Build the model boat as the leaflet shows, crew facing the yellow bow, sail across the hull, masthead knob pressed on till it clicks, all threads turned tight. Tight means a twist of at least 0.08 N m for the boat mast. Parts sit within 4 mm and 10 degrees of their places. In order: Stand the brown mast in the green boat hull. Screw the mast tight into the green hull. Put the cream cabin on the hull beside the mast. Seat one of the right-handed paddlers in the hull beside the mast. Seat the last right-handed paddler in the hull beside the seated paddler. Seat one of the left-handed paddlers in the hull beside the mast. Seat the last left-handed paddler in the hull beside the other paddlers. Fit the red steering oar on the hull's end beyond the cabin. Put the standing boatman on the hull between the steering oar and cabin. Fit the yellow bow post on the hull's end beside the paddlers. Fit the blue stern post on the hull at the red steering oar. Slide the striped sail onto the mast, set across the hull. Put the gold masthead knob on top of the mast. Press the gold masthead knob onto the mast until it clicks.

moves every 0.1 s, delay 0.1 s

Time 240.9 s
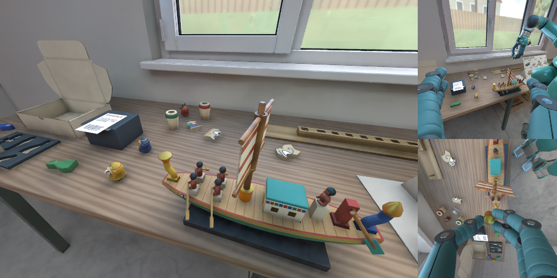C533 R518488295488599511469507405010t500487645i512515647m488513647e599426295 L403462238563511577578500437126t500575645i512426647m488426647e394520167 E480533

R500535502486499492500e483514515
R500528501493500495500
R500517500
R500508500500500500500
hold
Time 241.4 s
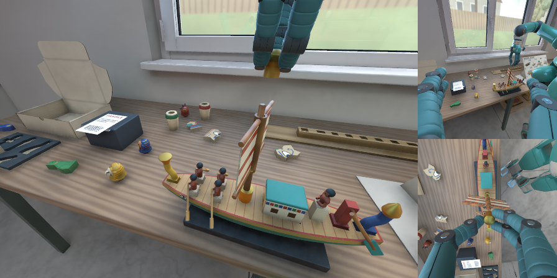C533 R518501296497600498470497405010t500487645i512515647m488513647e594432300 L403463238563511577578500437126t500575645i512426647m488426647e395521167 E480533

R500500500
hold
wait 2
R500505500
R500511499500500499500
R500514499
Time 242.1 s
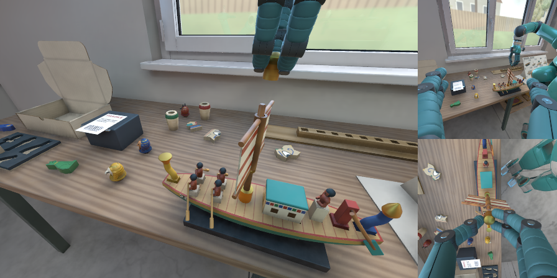C533 R518503296496600498470497405010t500487645i512515647m488513647e593433300 L403463238563511577578500437126t500575645i512426647m488426647e395521167 E480533

R500512499500501499500t500506498i500493498
R500509500
R498506501
R497504501
R498504501
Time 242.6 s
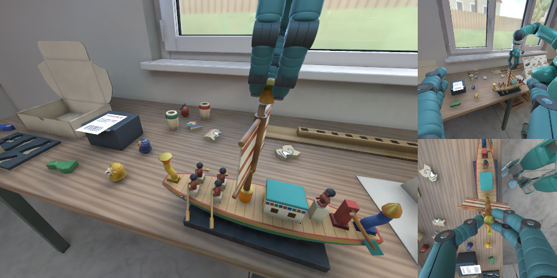C533 R518508295498600498470498405010t500486646i512515647m488512647e592435302 L403463238563511577578500437126t500575645i512426647m488426647e395521167 E480533

R500504500
R501503500
hold
hold
hold
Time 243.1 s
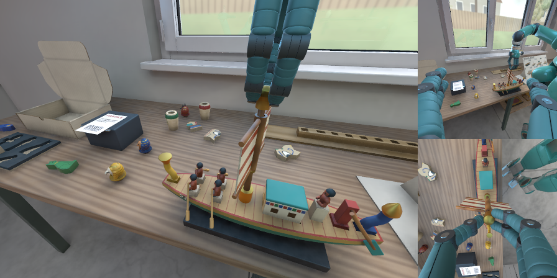C533 R517510296498600498470498405010t500486646i512515647m488512647e592435302 L403463238563511577578500437126t500575645i512426647m488426647e395521167 E480533

R500502500
R500503500
hold
hold
hold
Rt500503499i500497499m500497499
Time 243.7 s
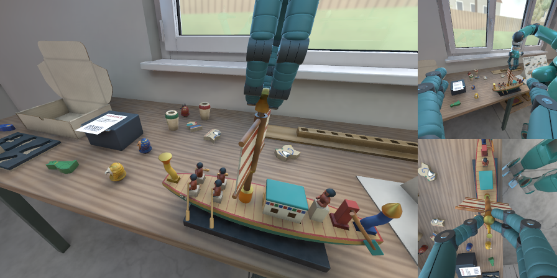C533 R517510296498600498470498405010t500486646i512515647m488512647e591436302 L403463238563511577578500437126t500575645i512426647m488426647e395521167 E480533

Rt500501500i500499500m500499500
Rt500498500i500502500m500502500
Rt500497500i500503500m500503500
Rt500496500i500504500m500504500
Ri500504500m500504500
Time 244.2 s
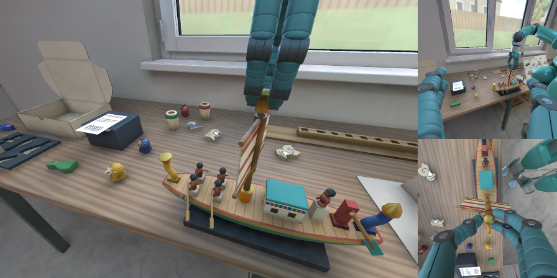C533 R517510296498600498470498405016t500483646i512518647m488515647e591436302 L403463238563511577578500437126t500575645i512426647m488426647e395521167 E480533

Ri500502500
Rt500498500i500499500
Rt500499499
hold
R500498500
R500494499
R500491499
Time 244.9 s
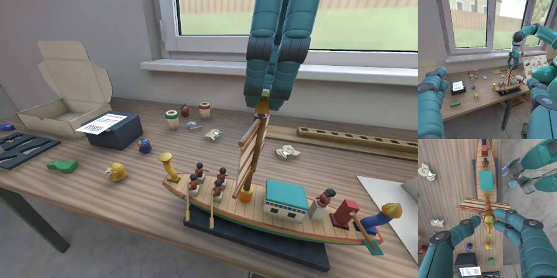C533 R518510295498600498470498405020t500481645i512518647m488518647e592435302 L403463238563511577578500437126t500575645i512426647m488426647e395521167 E480533

R500490499
R499493499
R499497499
R500499500
hold
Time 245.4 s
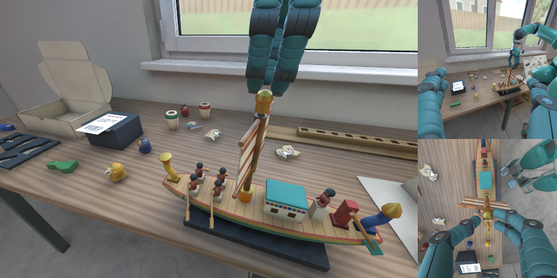C533 R517506295498600498470498405020t500481645i512518647m488518647e592434301 L403463238563511577578500437126t500575645i512426647m488426647e395521167 E480533

hold
Rt500505500i500494499m500494499
hold
Ri500494500m500494500
Rt500505500i500495500m500495500
Rt500505500i500495500m500495500
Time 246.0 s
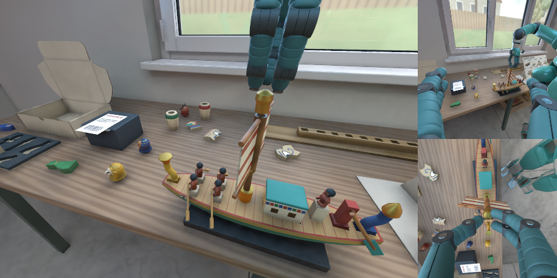C533 R517506295498600498470498405010t500485645i512512647m488512647e592434301 L403463238563511577578500437126t500575645i512426647m488426647e395521167 E480533

Ri500495500m500495500
Rt500505500i500495500m500495500
Rt500505500i500495500m500495500
hold
Rt500506497i500494497m500494497
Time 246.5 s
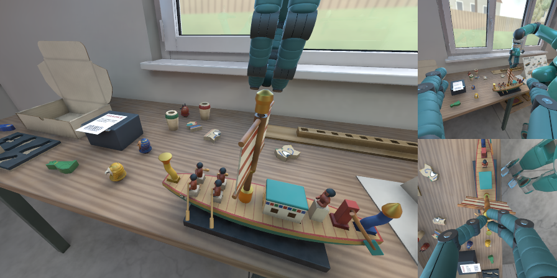C533 R517506295498600498470498405000t500493645i512505647m488505647e592434301 L403463238563511577578500437126t500575645i512426647m488426647e395521167 E480533

Rt500516491i500487493m500486493
Rt500525485i500479489m500479489
R500501500t500519489i500484492m500484492
R500502500t500512494i500490496m500491496
R500504500t500504497i500496498m500496498
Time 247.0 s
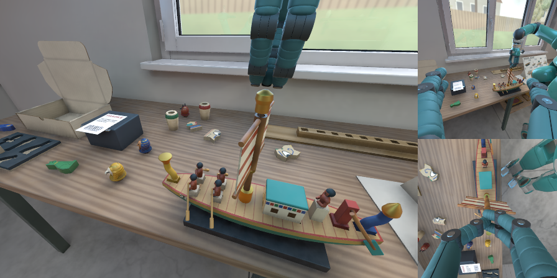C533 R517506295498600498470498405000t500498643i512501645m488501645e592434301 L403463238563511577578500437126t500575645i512426647m488426647e395521167 E480533

R500505500t500498501i500501501m500501501e498498500
R500505500t500498500i500501500m500501500
R500506500t500502499i500499500m500499500
R500508500
R500509500t500504499m500499500
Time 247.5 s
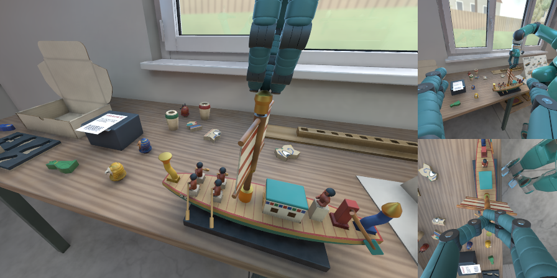C533 R517508295497600499470498405000t500494644i512501645m488501645e591434302 L403462238563511577578500437126t500575645i512426647m488426647e395521167 E480533

R500511500
R500512500i500499500m500499500
Rm500499500
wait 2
R501504500
R501498500
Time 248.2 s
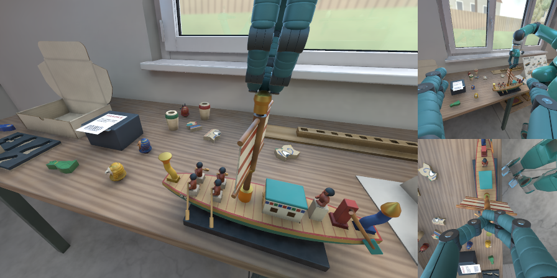C533 R517508295497600499470498405000t500494645i512500644m488501644e591434302 L403463238563511577578500437126t500575645i512426647m488426647e395521168 E480533

R500497500
hold
Rt500504498
Rt500505498i500497499m500497499
hold
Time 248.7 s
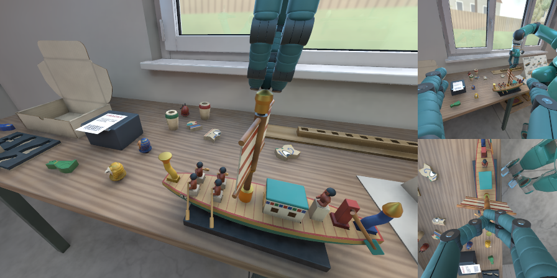C533 R517507295498600499470498405000t500495644i512502646m488502646e591434302 L403462238563511577578500437126t500575645i512426647m488426647e394520167 E480533

Rt500501499i500501499m500501499
Rt500492500i500510500m500509500
Rt500486501i500515501m500515501
Ri500514501m500514501
Ri500509501
hold
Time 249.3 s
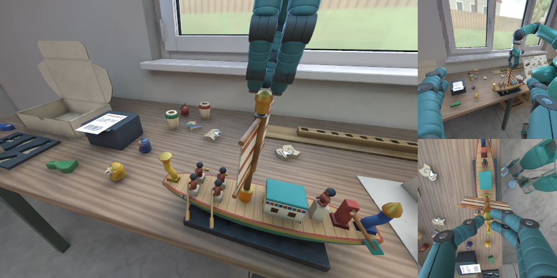C533 R517507295498600498470498405015t500483645i512515646m488515646e592434301 L403462238563511577578500437126t500575645i512426647m488426647e394520167 E480533

hold
Rt500499500
hold
R500501500
R500507501
R501512502
R501509501
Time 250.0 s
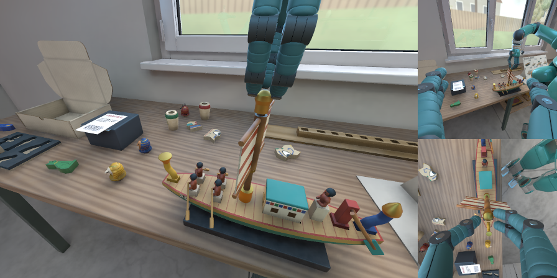C533 R517509295498600498470498405020t500481645i512518646m488518646e591435302 L403462238563511577578500437126t500575645i512426647m488426647e394520167 E480533

hold
hold
Rt500504500i500496500m500496500
Rt500505500i500495500
Rm500496500
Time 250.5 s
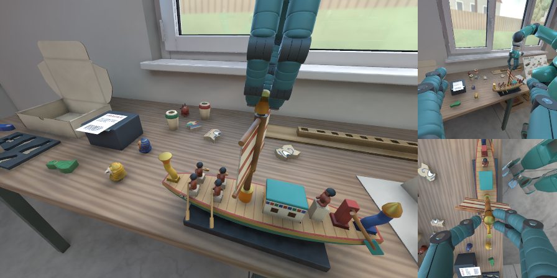C533 R518510295498600498470498405015t500484645i512515647m488515646e591435302 L403462238563511577578500437126t500575645i512426647m488426647e394520167 E480533

Rt500505500i500495500m500495500
Rt500505500i500500499m500500501
Rt500501500i500499500m500499500
Rt500501499i500498499m500498499
hold
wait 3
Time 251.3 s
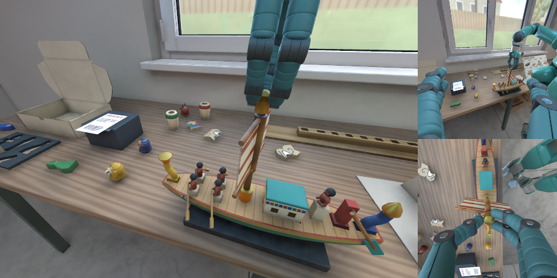C533 R518510295498600498470498405011t500486645i512514647m488514647e591435302 L403462238563511577578500437126t500575645i512426647m488426647e394520167 E480533

R500499501
R500498501
R500497500
R500496500
R500496500t500502499
hold
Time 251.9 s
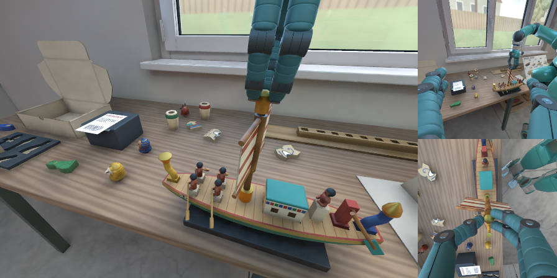C533 R518509295498600498470498405009t500487645i512512646m488513646e592435302 L403462238563511577578500437126t500575645i512426647m488426647e394520167 E480533

R500499500t500501500
hold
Rt500503501i500496500m500496500
hold
Rt500504500m500496500
Rt500494500i500505500m500505500
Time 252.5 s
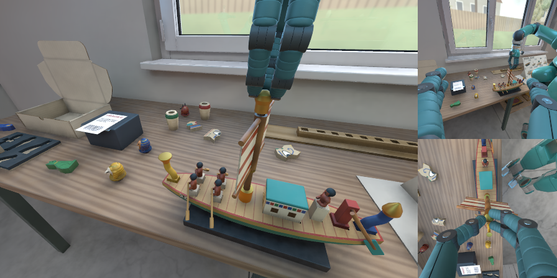C533 R518508295498600498470498405003t500490646i512510647m488510647e592434302 L403462238563511577578500437126t500575645i512426647m488426647e394520167 E480533

Rt500484500i500515500m500515500
Rt500481500i500516500m500516500
R500500500t500490500i500510500m500509500
Rt500498500i500503500
Rt500502500
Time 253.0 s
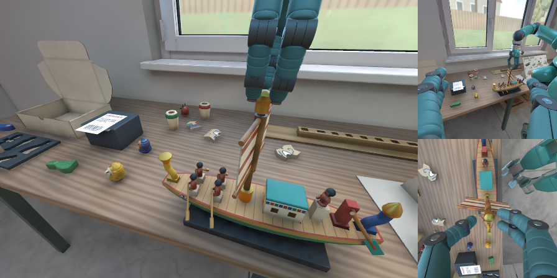C533 R518508295498600498470498405032t500475646i512524646m488524647e592434302 L403462238563511577578500437126t500575645i512426647m488426647e394520167 E480533

Ri500499500m500499500
hold
R500498500
R500489500500503500500
R499481499500507500500
R498485496500518499500
R498494494499528499500e495489497
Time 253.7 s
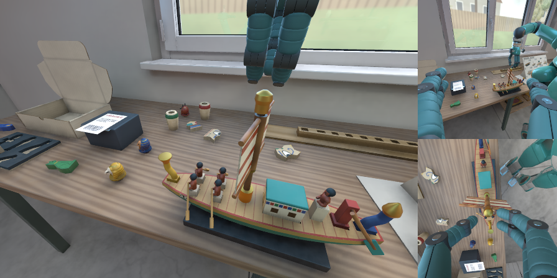C533 R517503295498600499457498410031t500475646i512523646m488523647e592432301 L403462238563511577578500437126t500575645i512426647m488426647e394520167 E480533

R497499494499533499500
R497498494500534499500
R497498493500533499500
R497499493499533500500
R497499493499534500500
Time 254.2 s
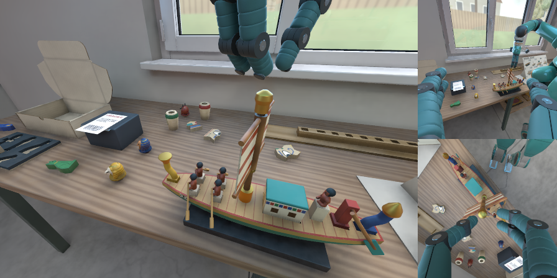C533 R516502291499600499412498452031t500475646i512523646m488523647e589428300 L403462238563511577578500437126t500575645i512426647m488426647e395520167 E480533

R497499494500534499500e494491498
R497498494500534499500e493489497
R496498493500534500500e494492498
R497499493500534500500e494493498
R497499494500533500500e494491497
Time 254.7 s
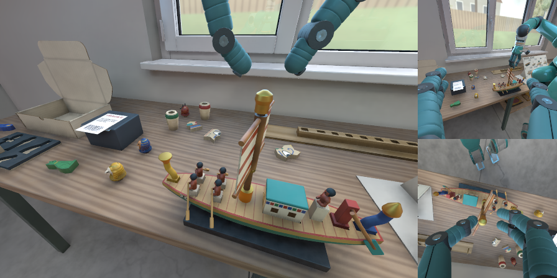C533 R514501288499600500401499515031t500475646i512523646m488523647e585423299 L403462238563511577578500437126t500575645i512426647m488426647e395520167 E480533

R497503494500531500500
R498509495499527499500
R499511497500516500500
R499511499500505500500
R500507500
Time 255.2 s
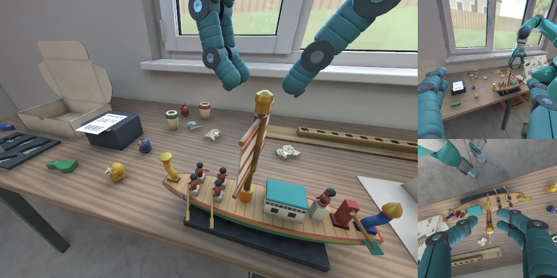C533 R513505285500600500413500550031t500475646i512523646m488523647e582423299 L403462238563511577578500437126t500575645i512426647m488426647e395521167 E480533

hold
hold
hold
R499516500
R499531499500501501500
R499529499
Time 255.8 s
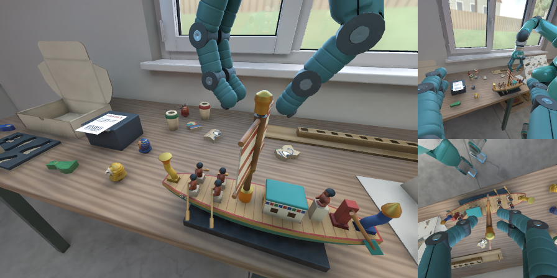C533 R513512285500600500414500550031t500475646i512523646m488523647e580426302 L403463238563511577578500437126t500575645i512426647m488426647e395521167 E480533

R499517500500500500500e493504504
R500508500e496500501
hold
hold
hold
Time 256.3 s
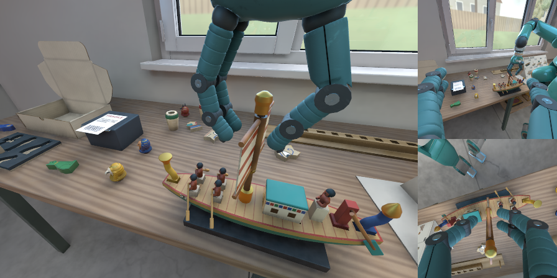C533 R513517285500600500414500550031t500475646i512523646m488523647e578428303 L403463238563511577578500437126t500575645i512426647m488426647e395521167 E480533

Rt500505500i500496500m500496500
Ri500495500m500495500
Rt500506500m500495500
Rt500506500i500495500m500495500
Rt500506500i500495500m500495500
Rt500506500i500495500m500495500
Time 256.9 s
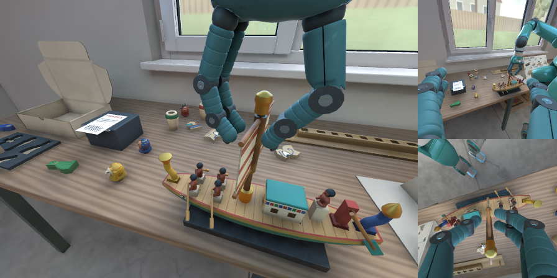C533 R513517285500600500414500550017t500483646i512517646m488517647e578428303 L403463238563511577578500437126t500575645i512426647m488426647e395521167 E480533

Rt500506500i500495500m500495500
Rt500505500i500495500m500495500
Rt500506500i500495500m500495500
Rt500506500i500495500m500495500
Rt500501500i500495500m500499500
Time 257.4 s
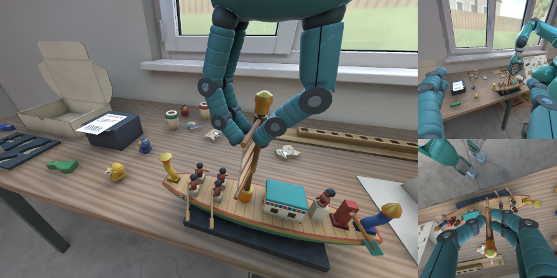C533 R513517285500600500414500550004t500490646i512511647m488511647e578428303 L403463238563511577578500437126t500575645i512426647m488426647e395521167 E480533

Rt500502498i500499499m500498498
R500500500500499500500
R502501499500494500500t500503498m500498499
R504500498500488500500
R505500498500486500500
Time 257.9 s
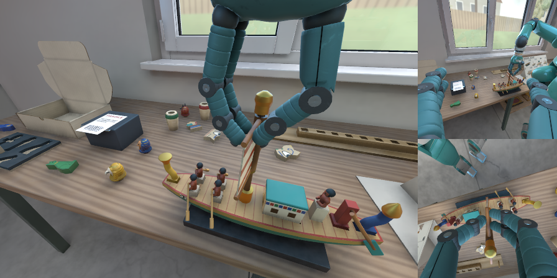C533 R513517285500600500411500545004t500490645i512511646m488511647e579428303 L403463238563511577578500437126t500575645i512426647m488426647e395521167 E480533

R505500498500486500500
R503500499500491500500
hold
hold
Rt500502500
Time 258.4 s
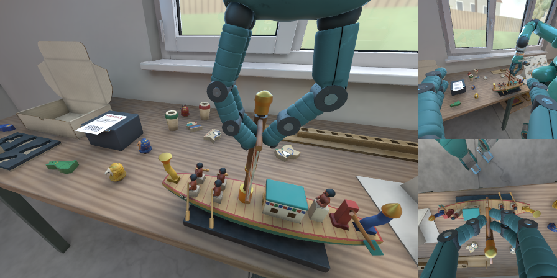C533 R515517284500600500405500530004t500490645i512511646m488511647e581429303 L403463238563511577578500437126t500575645i512426647m488426647e395521167 E480533

Rt500501500i500499500m500499500
Rt500499500i500501500m500501500
Rt500498500i500502500m500502500
Rt500496500i500504500m500504500
Rt500495500i500505500m500505500
Rt500487500i500512500m500512500
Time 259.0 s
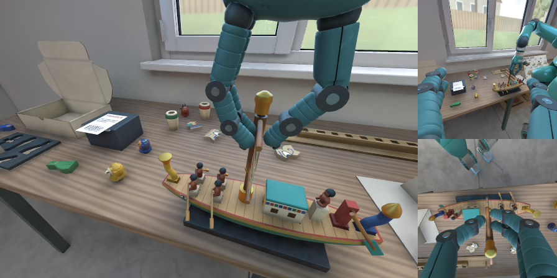C533 R515517284500600500405500530011t500487646i512514647m488515647e581429303 L403463238563511577578500437126t500575645i512426647m488426647e395521167 E480533

Rt500482500i500517500m500516500
Ri500513500
hold
hold
hold
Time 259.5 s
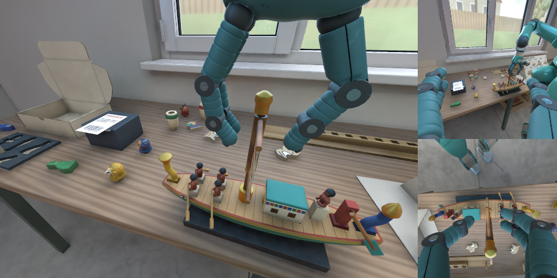C533 R515517284500600500405500530044t500469646i512530647m488530647e581429303 L403463238563511577578500437126t500575645i512426647m488426647e395521167 E480533

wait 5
R500497500
R500493500
R500486500
R500478500
R500464499502500501500
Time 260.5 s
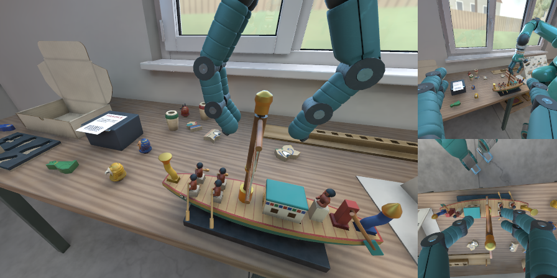C533 R515511284500600500405500530044t500469646i512530647m488530647e582426301 L403463238563511577578500437126t500575645i512426647m488426647e395521167 E480533

R501451499504500503500e517475481
R501446499507500507500
R501448498510500509500
R501460499509500507500
R501475499505500505500
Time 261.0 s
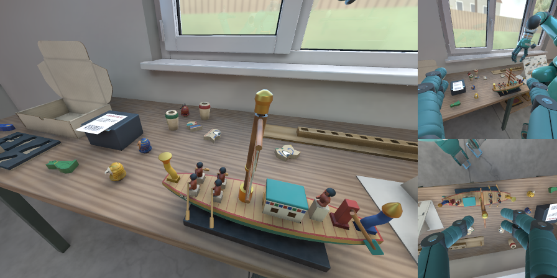C533 R515485284488598513406485529044t500469646i512530647m488530647e594415290 L403462238563511577578500437126t500575645i512426647m488426647e394521167 E480533

R500489500502500502500
hold
R500500501500500500500
hold
R500500500
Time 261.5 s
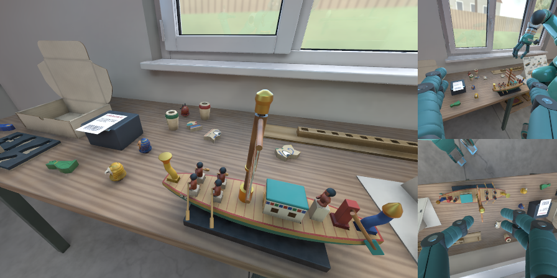C533 R515482284486598515406482529044t500469646i512530647m488530647e596415289 L403462238563511577578500437126t500575645i512426647m488426647e395520167 E480533

hold
hold
hold
hold
hold
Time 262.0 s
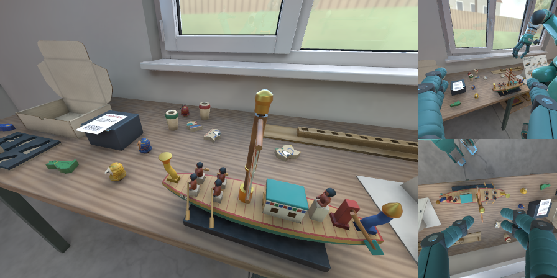C533 R515482284486598515406482529044t500469646i512530647m488530647e596415289 L403462238563511577578500437126t500575645i512426647m488426647e394520167 E480533

hold
hold
hold
hold
hold
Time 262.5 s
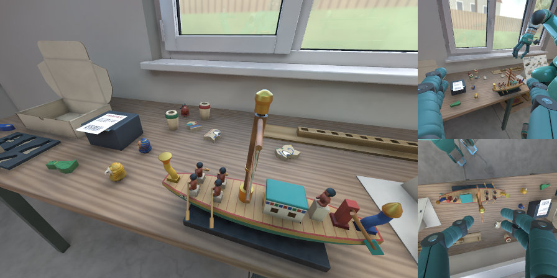C533 R515482284486598515406482529044t500469646i512530647m488530647e596415289 L403462238563511577578500437126t500575645i512426647m488426647e394520167 E480533

done
